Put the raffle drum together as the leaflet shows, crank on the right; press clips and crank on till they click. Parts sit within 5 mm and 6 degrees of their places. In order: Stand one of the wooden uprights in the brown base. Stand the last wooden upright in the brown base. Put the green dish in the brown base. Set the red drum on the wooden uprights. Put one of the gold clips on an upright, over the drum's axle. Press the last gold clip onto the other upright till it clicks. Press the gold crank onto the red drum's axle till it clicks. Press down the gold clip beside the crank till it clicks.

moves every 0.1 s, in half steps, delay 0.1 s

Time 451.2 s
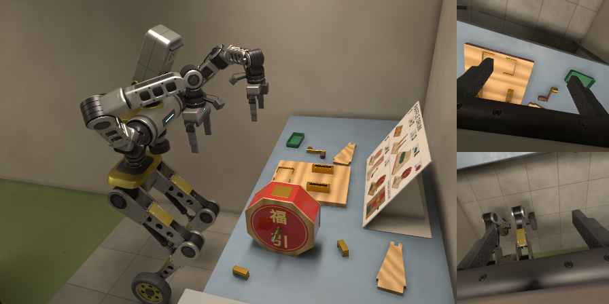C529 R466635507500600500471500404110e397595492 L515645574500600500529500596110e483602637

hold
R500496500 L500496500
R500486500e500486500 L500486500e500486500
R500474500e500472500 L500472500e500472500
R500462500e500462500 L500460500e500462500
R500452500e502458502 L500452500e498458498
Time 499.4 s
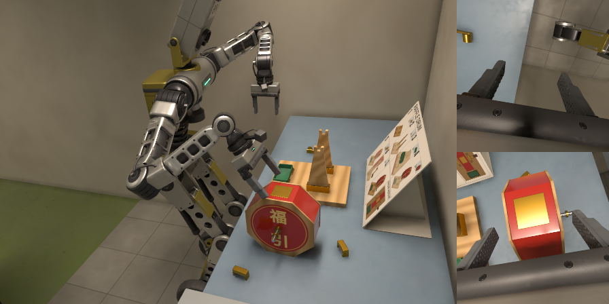C529 R517649461554581476460500408110e425642468 L525657603498600501406498534078e531588674

hold
hold
hold
R502500500
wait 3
R500518500
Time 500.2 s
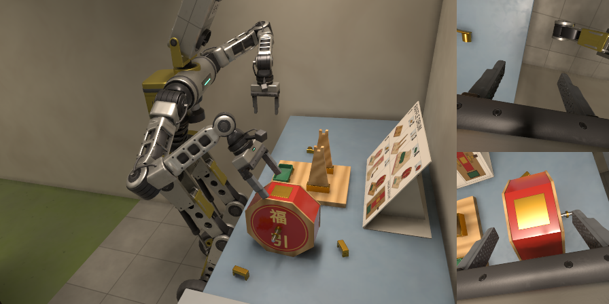C529 R517649461554581476460500408110e425642467 L525657603498600501406498534078e531588673

R502536500
R500542500502502500500
R500536500
R500522502
R500508500
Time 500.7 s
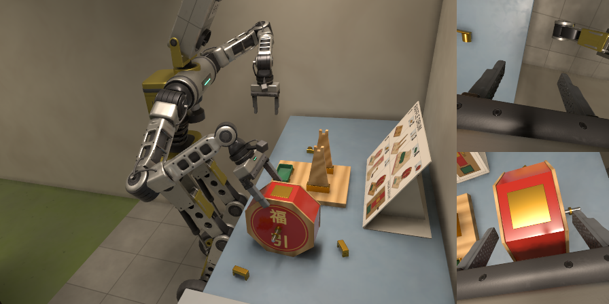C529 R517658461553581476459500409110e423646470 L525657603498600501406498534078e531588673

hold
hold
R500524500498500498500
R500548500
R498556500e484528524
R500548500500498500500e488524520
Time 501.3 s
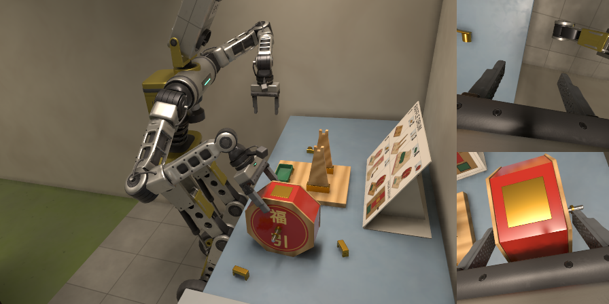C529 R517665461554580476459500409110e421650474 L525657603498600501406498534078e531588673

R500530500
hold
hold
R500500500500500500460
R500500500500500500460
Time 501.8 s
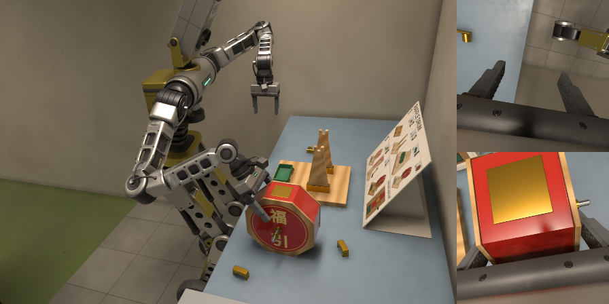C529 R517670461554580476460500408110e420651475 L525657603498600501406498534078e531588673

R500500500500500500460
R500500500500500500490
R500500500500500500490
R500500500500500500490
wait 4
R501474504502500500500
R504446515506500499500
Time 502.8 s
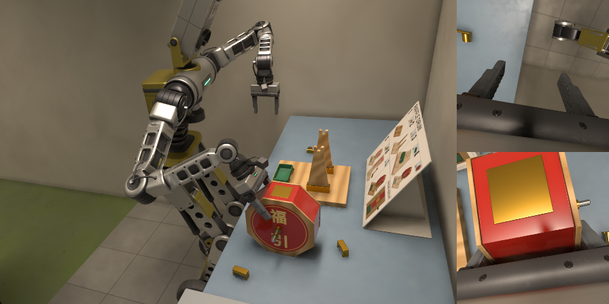C529 R517667461553582478460501408090e420651474 L525657603498600501406498534078e531588673

R512422535515498496500
R517416558525496494500
R522418573534494493500e547476475
R527422580536494494500e551476476
R531422582535492496500e555466475
